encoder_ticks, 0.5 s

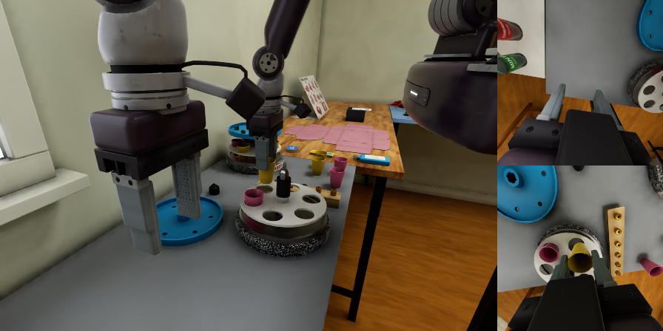R joints -24 35 41 82 -1 23 26, 414 -30 143, -1 -1 -100, -1 -100 1, 43. L joints 25 31 22 107 0 20 -26, 383 341 211, 0 0 -100, -1 -100 0, 55. Torso joints 867. Base. Camera 209 515 370, 39 -84 -38, -91 -42 -1
1773,2448,2512,2981,2037,2304,2339,43,2333,2395,2294,3270,2048,2279,1755,55,867,0,0,2048

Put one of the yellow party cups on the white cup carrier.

1765,2465,2509,2966,2048,2302,2336,42,2333,2396,2294,3270,2049,2280,1753,55,867,0,0,2048
